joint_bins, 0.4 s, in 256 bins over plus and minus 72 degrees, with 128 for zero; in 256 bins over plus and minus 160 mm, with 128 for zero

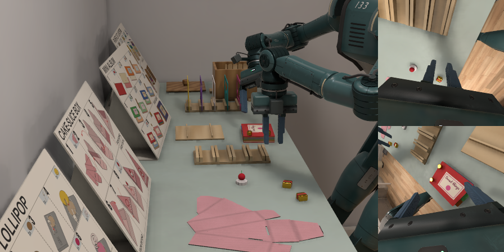R joints 47 55 -60 122 -95 63 13, 374 -102 96, 4 60 -80, 69 -59 -42, 110. L joints 54 55 -60 120 -107 100 -32, 384 234 91, -1 1 -100, -100 -1 1, 25. Torso joints 386. Base. Camera 644 1780 597, -3 -96 -29, -100 3 -2

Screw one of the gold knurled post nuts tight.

111 136 133 118 146 110 35 255 128 128 128 128 128 128 128 59 128 128 128 128
